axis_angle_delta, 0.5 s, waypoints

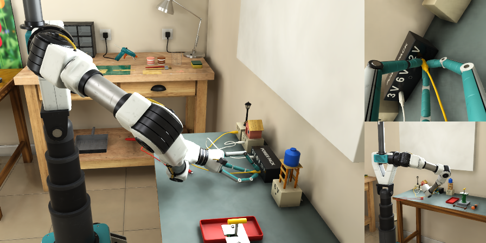R 672 -280 26, 92 -16 -36, -35 6 -93, 5, tips 0 -12 197, 6 5 198, -4 5 198. Camera 106 -1204 703, 27 87 -41, 96 -29 1

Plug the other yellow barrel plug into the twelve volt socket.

position: 1.6 -0.3 0.0; rotation: 0.19 0.84 -0.50 0.1; gripper: 2.8; thumb: 0.0 2.1 -0.8; index: -2.7 -1.9 -1.5; middle: 2.8 -1.9 -1.6
